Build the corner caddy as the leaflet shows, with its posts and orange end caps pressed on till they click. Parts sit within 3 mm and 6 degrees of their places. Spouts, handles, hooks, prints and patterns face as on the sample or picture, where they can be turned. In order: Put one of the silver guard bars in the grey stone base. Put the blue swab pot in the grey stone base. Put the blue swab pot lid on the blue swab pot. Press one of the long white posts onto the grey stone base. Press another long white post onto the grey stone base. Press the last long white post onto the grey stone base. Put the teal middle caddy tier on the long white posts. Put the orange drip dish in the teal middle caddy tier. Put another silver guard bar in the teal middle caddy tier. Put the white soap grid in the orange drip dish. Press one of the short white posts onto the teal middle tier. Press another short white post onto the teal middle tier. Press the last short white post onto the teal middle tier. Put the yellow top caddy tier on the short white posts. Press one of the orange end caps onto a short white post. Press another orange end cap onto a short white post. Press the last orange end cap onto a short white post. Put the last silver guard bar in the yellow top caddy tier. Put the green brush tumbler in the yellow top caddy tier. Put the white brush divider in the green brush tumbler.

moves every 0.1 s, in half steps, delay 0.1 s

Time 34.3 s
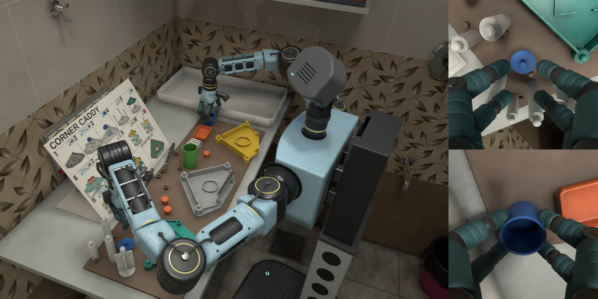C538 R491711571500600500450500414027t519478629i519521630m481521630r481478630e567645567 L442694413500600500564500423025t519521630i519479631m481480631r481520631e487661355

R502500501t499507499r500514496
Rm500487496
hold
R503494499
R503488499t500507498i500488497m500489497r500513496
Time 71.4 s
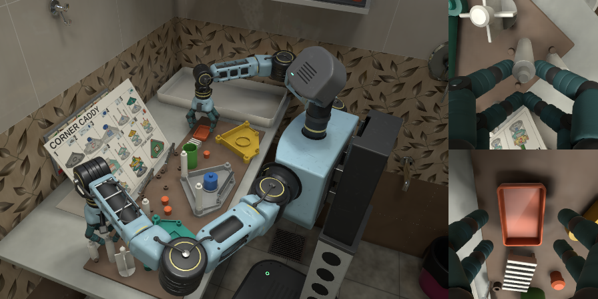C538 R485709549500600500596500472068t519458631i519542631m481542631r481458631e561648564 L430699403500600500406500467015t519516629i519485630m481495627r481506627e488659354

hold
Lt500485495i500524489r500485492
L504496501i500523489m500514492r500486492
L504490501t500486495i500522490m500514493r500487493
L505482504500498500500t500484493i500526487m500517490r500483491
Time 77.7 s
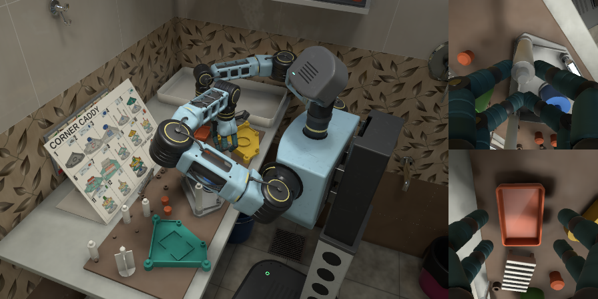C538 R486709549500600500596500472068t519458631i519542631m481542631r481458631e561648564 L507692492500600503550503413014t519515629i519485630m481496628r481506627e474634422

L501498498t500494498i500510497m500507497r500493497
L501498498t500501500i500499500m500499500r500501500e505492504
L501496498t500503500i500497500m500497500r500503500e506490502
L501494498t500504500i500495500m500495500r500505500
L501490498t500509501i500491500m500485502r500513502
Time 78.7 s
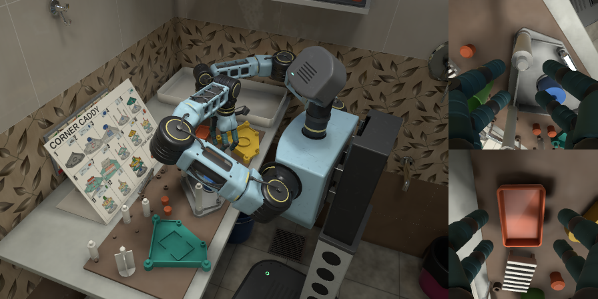C538 R486709550500600500596500472068t519458631i519542631m481542631r481458631e561648564 L506686491499600502551502414035t519526631i519475630m481477630r481522630e475631420

L443470402500464500500t500496501m500503501r500497501e488500393
L435484383498458499500t500496500i500505500m500504500r500496500e491510371
L428492372499454497500t500499500i500502500m500501500r500499500e498524361
L424496369499452497500t500494498i500510497m500509497r500491497e510532358
L424500369498450499500t500497500i500503500m500503500r500498500
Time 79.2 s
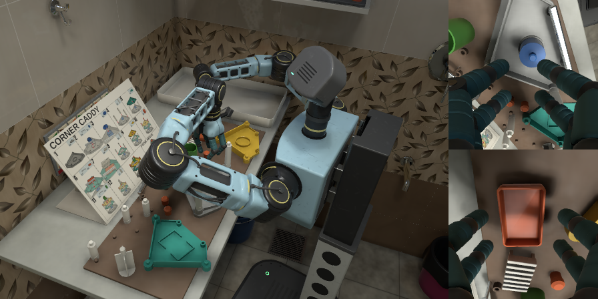C538 R486709550500600500596500472068t519458631i519542631m481542631r481458631e561648564 L493680470499600502572502430026t519521631i519479631m481479631r481520631e473632396

L426506369496450499500t500494498i500510497m500509497r500491497
L430518372496452499500t500501501i500499501m500498501r500502501
L430532377496454499500t500501501m500498501r500502501
L433552382496456501500
L436568385496456501500
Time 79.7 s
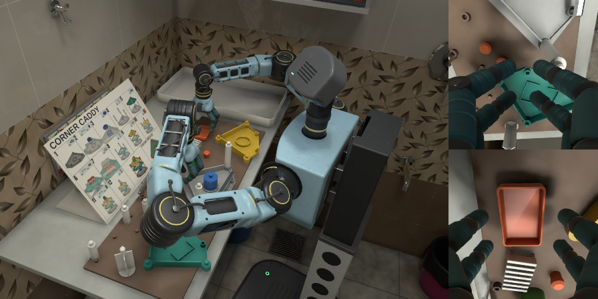C538 R486709549500600500596500472068t519458631i519542631m481542631r481458631e561648564 L477682442500600502592500461017t519518631i519484630m481484630r481516630e480644367

L439580388496458501500
L440584393497460501500i500499500
L445584403497464501500
L453576416497468501500
L468562437497476501500
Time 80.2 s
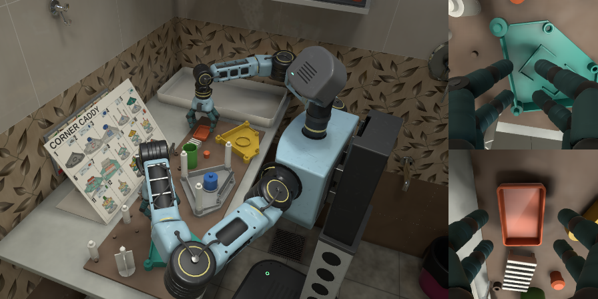C538 R486709549500600500596500472068t519458631i519542631m481542631r481458631e561648564 L462699419501600501600499491020t519518631i519482631m481482631r481518631e493659350

L478544457497484501500
L488526477
hold
hold
hold
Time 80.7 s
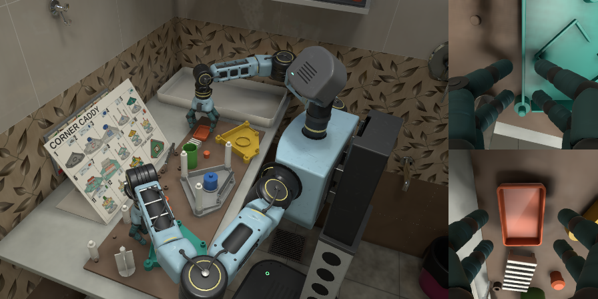C538 R485709549500600500596500472068t519458631i519542631m481542631r481458631e561648564 L457708410501600500600499503020t519518631i519482631m481482631r481518631e498662346

hold
hold
L504498501
hold
L503498503
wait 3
L503512499
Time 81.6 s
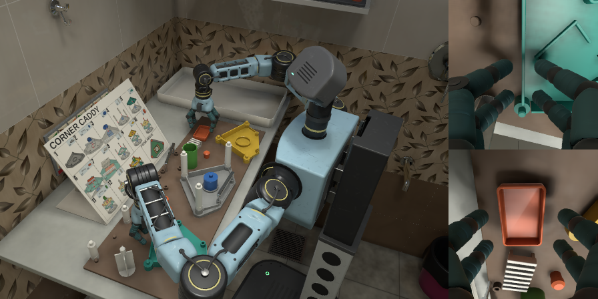C538 R486709549500600500596500472068t519458631i519542631m481542631r481458631e561648564 L457708410501600500600499503020t519518631i519482631m481482631r481518631e498662346

L503526499
L503536499
L504534501t500494500i500505500m500505500r500496500
L504526501
L502518501t500494500r500496500
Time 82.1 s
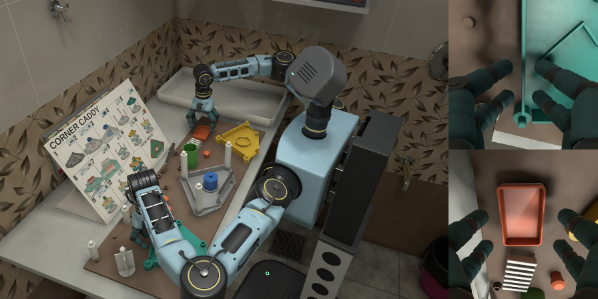C538 R485709549500600500596500472068t519458631i519542631m481542631r481458631e561648564 L457714410501600500600499503019t519518631i519482631m481483631r481518631e498663346

Lt500494500i500505500m500505500r500496500
Lt500494500i500505500m500505500r500496500
L500504500499498502500t500494500i500505500r500496500
Lt500494500i500505500m500505500r500496500
Lt500499499i500505500m500505500r500496500
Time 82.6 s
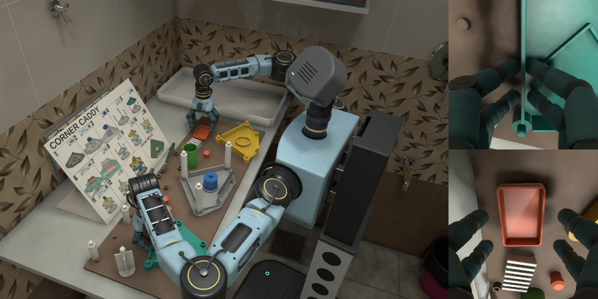C538 R485709549500600500596500472068t519458631i519542631m481542631r481458631e561648564 L457716410501600500600499503002t519509632i519490631m481490631r481512631e498663345

Li500501500m500500501r500496500
Lt500500499m500500499r500496501
Lt500494498i500508497m500508497r500495498
Lt500485493i500521489m500521489r500482490
Lt500477487i500532479m500532479r500471479
Lt500476485i500534476m500534476r500468477
hold
Lt500477486
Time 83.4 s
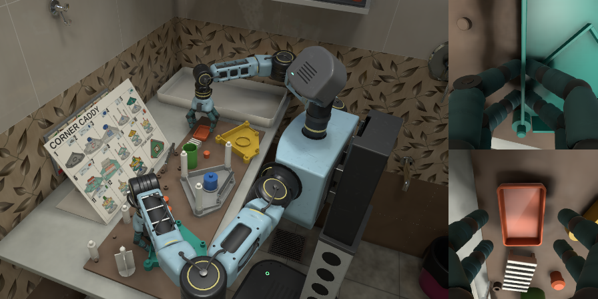C538 R485709549500600500596500472068t519458631i519542631m481542631r481458631e561648564 L457716410500600500600500503000t519506630i519493631m481493631r481507630e499663345

hold
L504490499
L504478499
L502456501
L501434503
L504408506500504500500
L508388513501506498500
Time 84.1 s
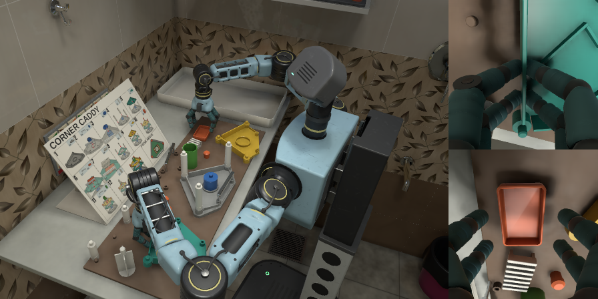C538 R485709549500600500596500472068t519458631i519542631m481542631r481458631e561648564 L457710410499600500600501503000t519507631i519493631m481493631r481507630e498662346

L513378525499512497500
L519376540497516497500
L525384554495524496500e447444548
L532396571495532496500
L538416586494538498500
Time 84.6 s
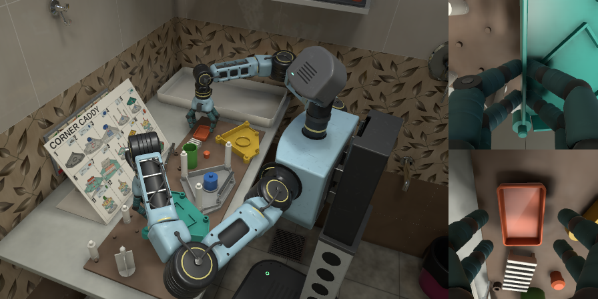C538 R485709549500600500596500472068t519458631i519542631m481542631r481458631e561648564 L460685416500600499600499494000t519507631i519493631m481493631r481507630e490656352

L544438598495544496500
L549464610496550494500
L552484620494554492500
L555496625494558492500e455446609
L556502627496558492500e462452618
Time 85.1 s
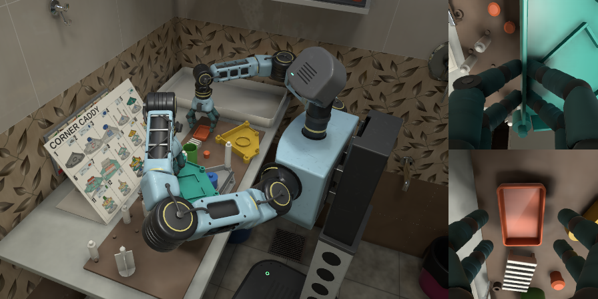C538 R486709549500600500596500472068t519458631i519542631m481542631r481458631e561648564 L469672437502600494592496461000t519507630i519493631m481493631r481507630e479641369

L558502628497558491500e469460624
L558502628497558491500e477470631
L556502627497558489500t500478487m500532477r500468476e486478636
L555504625497556489500e494488637
L550508613499552489500e502496625
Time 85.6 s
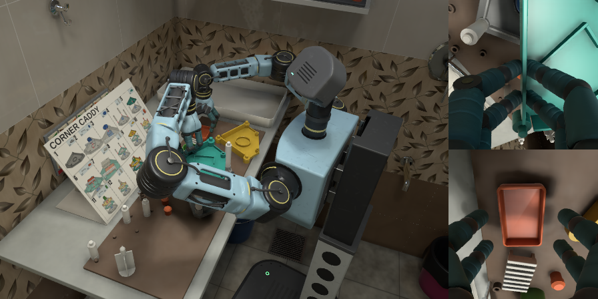C538 R486709549500600500596500472068t519458631i519542631m481542631r481458631e561648564 L480672465504599488566488425000t519507631i519493631m481493631r481507630e473632397

L542512598499544491500e508502607
L532516569500532494500
L521514545501520496500
L512510523501512498500
hold
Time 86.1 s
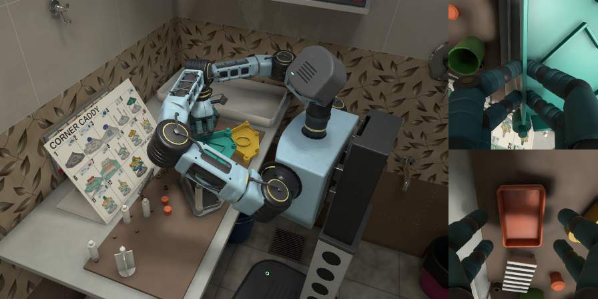C538 R486709550500600500596500472068t519458631i519542631m481542631r481458631e561648564 L489675485506599485540484410000t519507631i519493631m481493630r481507630e474632418

hold
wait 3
L501500496
L499500496
hold
L501498496
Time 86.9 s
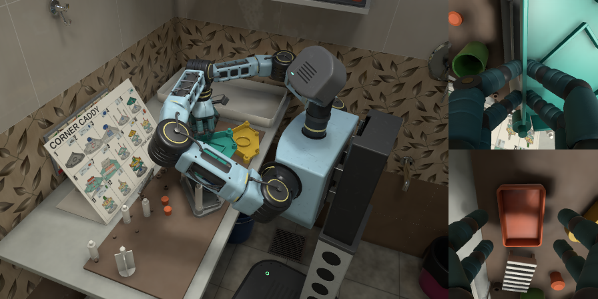C538 R486709550500600500596500472068t519458631i519542631m481542631r481458631e561648564 L489676486506599485537484409000t519507631i519493631m481493630r481507630e474632419

hold
hold
L503502499
L503506499502500501500
L503512499504500501500
L503514497505500504500
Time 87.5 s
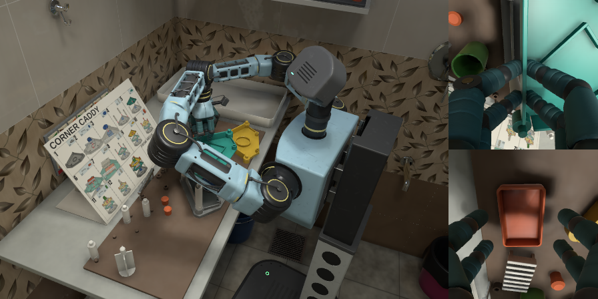C538 R486709550500600500596500472068t519458631i519542631m481542631r481458631e561648564 L489677486506599486537485409000t519507631i519493631m481493630r481507630e474632419

L503516497505502504500
L503518497503502503500
L503516499
L501516498502500501500
L501516498
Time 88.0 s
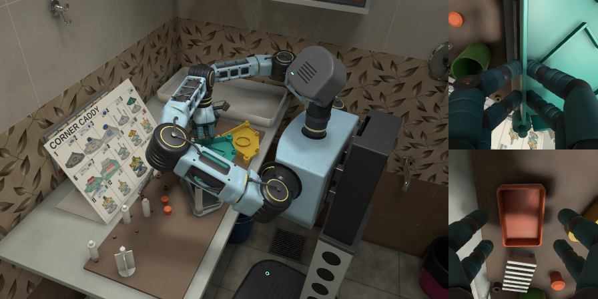C538 R486709550500600500596500472068t519458631i519542631m481542631r481458631e561648564 L489681486503599489537488408000t519507631i519493631m481493630r481507630e473634417

L501518498
L503518499t500478488m500532478r500467475
L503516499
L503510499
hold
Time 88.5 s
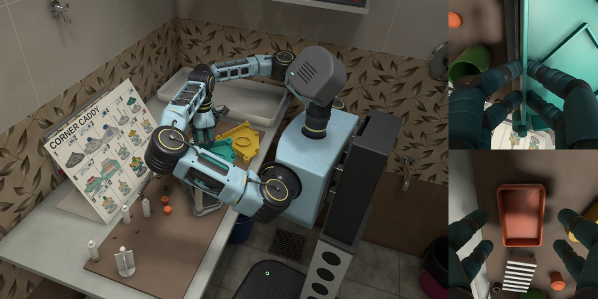C538 R486709550500600500596500472068t519458631i519542631m481542631r481458631e561648564 L489685486503599490537489408000t519507631i519494631m481493630r481507630e472636417

hold
L501502498t500483491i500526484m500525485r500474482
L501498498t500494497i500509496m500509496r500490495
L501496498t500501500i500499500m500499500r500501500
L501494496
L503488497t500502500i500497500m500497500r500502500
L501480498502498501500t500504500i500496500m500496500r500504500
L491470501502492501500t500513500i500487500m500487500r500512500
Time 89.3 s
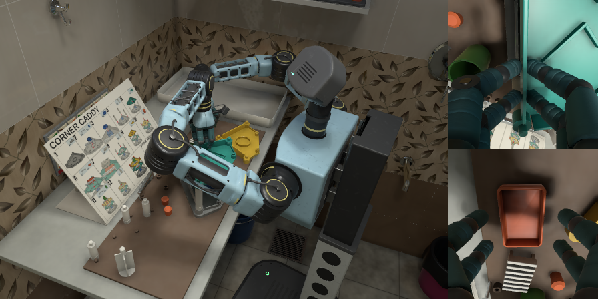C538 R486709550500600500596500472068t519458631i519542631m481542631r481458631e561648564 L489684486504599489537489408002t519509631i519491631m481491631r481510631e472636417

L477464505502480501500t500511500i500489500m500489500r500511500e508482501
L456466511501462503500t500507500i500492500m500492500r500508500
L436474517501446503500r500503500
L417496522502430501500
L406520525502418501500
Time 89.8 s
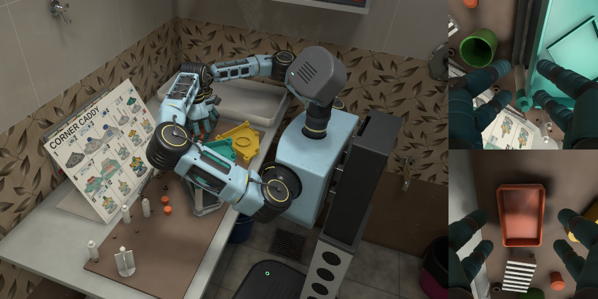C538 R486709550500600500596500472068t519458631i519542631m481542631r481458631e561648564 L483677488505600491555490417024t519521631i519480631m481480631r481520631e474633417

L399552527502414501500
L399574527502414501500e493532523
L408588525502420501500
L420588521502430501500
L441576515500448500500
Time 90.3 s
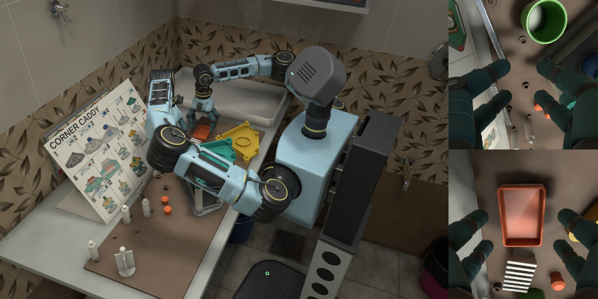C538 R486709550500600500596500472068t519458631i519542631m481542631r481458631e561648564 L461688494510599496593489465025t519520631i519480631m481480631r481520631e472638421

L462556509499466502500
L482532505501482503500
L494514500
hold
hold
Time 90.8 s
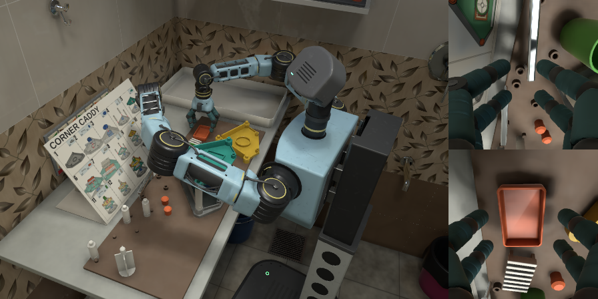C538 R486709550500600500596500472068t519458631i519542631m481542631r481458631e561648564 L452699497511599499599489490025t519520631i519480631m481480631r481520631e471644424

L503500499500500500500
hold
hold
R501512498
R500526500
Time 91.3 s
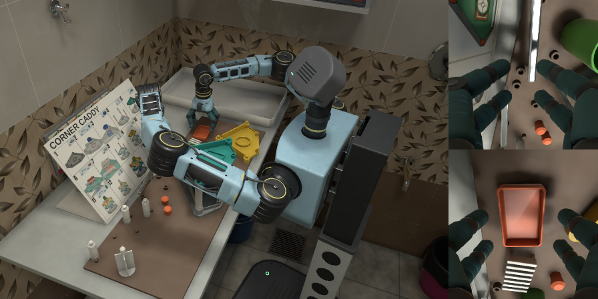C538 R486709550500600500596500472068t519458631i519542631m481542631r481458631e561648564 L452700497510599499599489491025t519520631i519480631m481480631r481520631e471644424

R500536500
R502534501t500505500i500495500m500495500r500505500
R503526499
R503518499t500505500i500495500m500495500r500505500
Rt500505500i500495500m500495500r500505500
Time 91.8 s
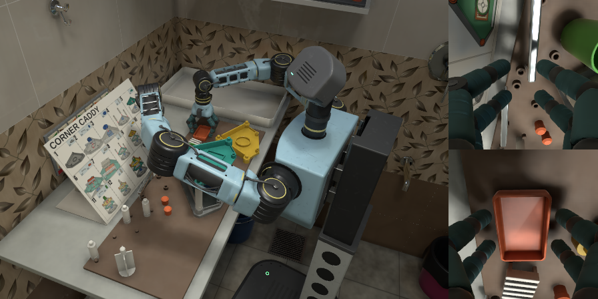C538 R485716550500600500596500472060t519462631i519538631m481538631r481462631e560651565 L452700497510599499599489491025t519520631i519480631m481480631r481520631e471644424

Rt500505500i500495500m500495500r500505500
R501500498t500501500i500498500m500498500r500502500
Rt500506499i500490499m500490499r500510499
Rt500512498i500481496m500481496r500519496
Rt500516497i500476495m500476495r500524495
Rt500513498i500480496m500480496r500520496
R501498496t500511499i500483497m500483497r500517497
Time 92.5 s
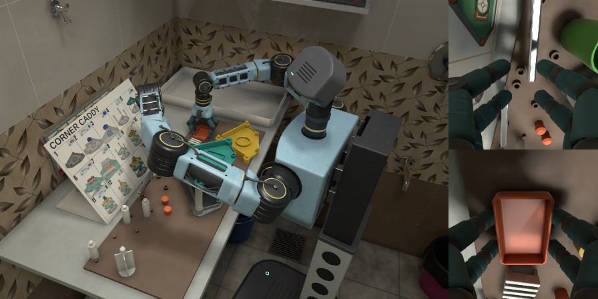C538 R485717550500600500596500472050t519467631i519533631m481533631r481467631e560651565 L452700497510599499599489491025t519520631i519480631m481480631r481520631e471644424

Rt500508499i500486498m500486498r500514498
Rt500507499i500488498m500488498r500511498
Rt500506499i500490498m500490498r500510498
Ri500491499m500491499r500509499
Rt500505500
hold
R501494498t500506499
R501488498
R501470496
R502448492
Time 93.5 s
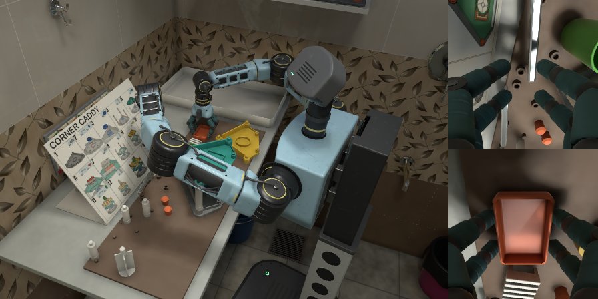C538 R485716550500600500596500472051t519467631i519534631m481534631r481467631e560651564 L452700497510599499599489491025t519520631i519480631m481480631r481520631e471644424

R506426481
R508412463
R510404436500502500500
R514406410500504500500
R518410392500506500500e482450471
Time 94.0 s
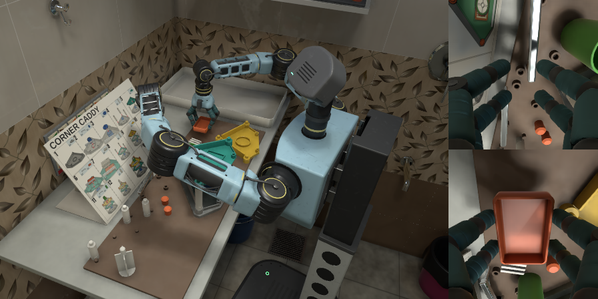C538 R486700544500600500596500472051t519467631i519534631m481534631r481467631e561645563 L452700497510599499599489491025t519520631i519480631m481480631r481520631e471644424

R519416382
R520416378499506497500
R521418376499506497500
R519422374498506499500
R521428370498506499500
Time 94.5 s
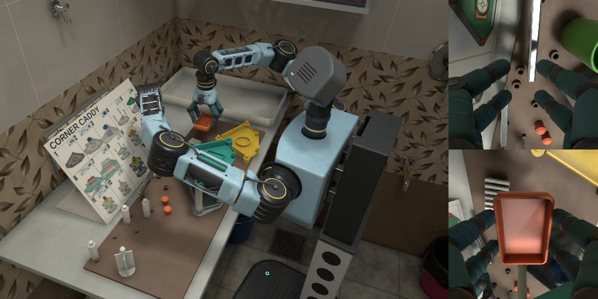C538 R490681519500600500595500468051t519467631i519534631m481534631r481467631e556634556 L452700497511599499599489491025t519520631i519480631m481480631r481520631e471644424

R522440366498506499500
R523456362498506499500
R521480362498506499500
R522504366498506499500
R519526380
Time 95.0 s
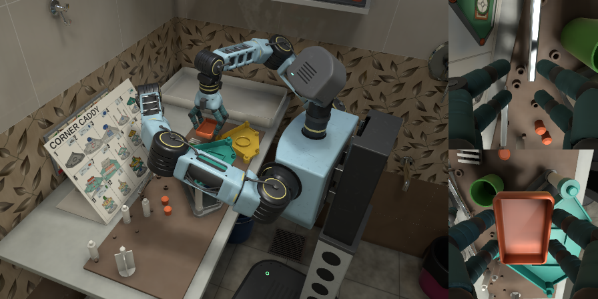C538 R494670490500600500593500463051t519467631i519534631m481534631r481467631e549625542 L452700497511599499599489491025t519520631i519480631m481480631r481520631e471644424

R516542404498504499500
R513550433e477504465
R508546463
R505534483
R504518495
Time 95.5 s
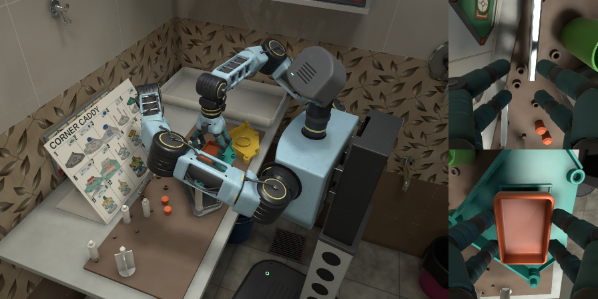C538 R496678470500600500592500461051t519467631i519534631m481534631r481467631e542625532 L452700497511599499599489491025t519520631i519480631m481480631r481520631e471644424

hold
hold
hold
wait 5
R503502503
R503506503
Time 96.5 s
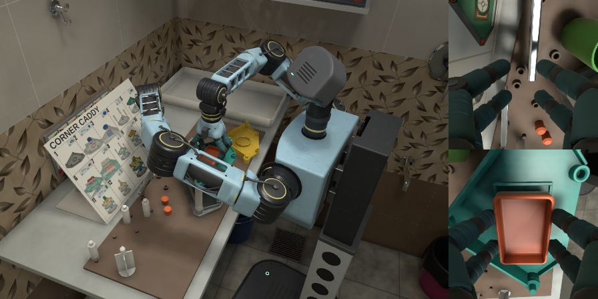C538 R497680470500600499592499461051t519467631i519534631m481534631r481467631e542626532 L452700497511599499599489491025t519520631i519480631m481480631r481520631e471644424

R503512503
R502516501500498500500
R502518501
R502516501
hold
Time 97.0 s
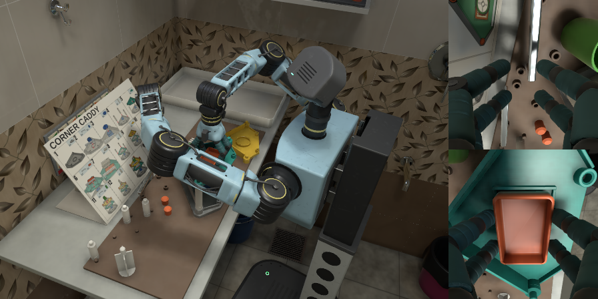C538 R497683470500600499592499462051t519467631i519534631m481534631r481467631e541627532 L452700497511599499599489491025t519520631i519480631m481480631r481520631e471644424

hold
hold
Rt500503500i500495500m500495500r500505500 L508500509
R502498501t500501500i500501500m500501500r500501500 L514502521499500497500
R502496501t500498500i500502500m500502500r500498500 L521506532499500496500
R504494501t500496500i500504500m500504500r500496500 L525510540499500496500
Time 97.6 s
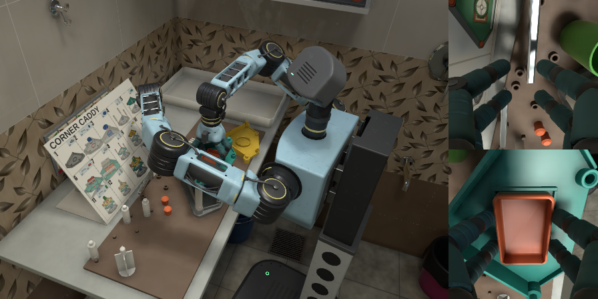C538 R496684470500600500592499462052t519467631i519535631m481534631r481466631e541627533 L453700498511599499599489491025t519520631i519480631m481480631r481520631e472645426

R504490499t500491500i500507500m500507500r500491500 L524512535
R506482500i500507500m500507500 L522512528501500498500
R515474507t500495500i500504500m500505500r500495500 L513508517501500498500
R526466517m500502500
R550462535 L504500501
